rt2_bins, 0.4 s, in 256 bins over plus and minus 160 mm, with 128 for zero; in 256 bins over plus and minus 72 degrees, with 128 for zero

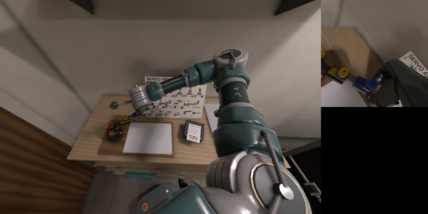R 512 -113 209, 1 0 -100, 99 -14 1, 19, tips 15 23 124, 15 70 126, 6 43 74, -9 40 66, -21 39 59. Base. Head -29 50. Camera 122 -41 685, 56 -31 -77, -49 -87 0

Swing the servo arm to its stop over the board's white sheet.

0 91 139 128 128 128 101 211 128 128 128 128 128 128 128 128 128 128 128 128 128 128 128 128 128 128 128 128
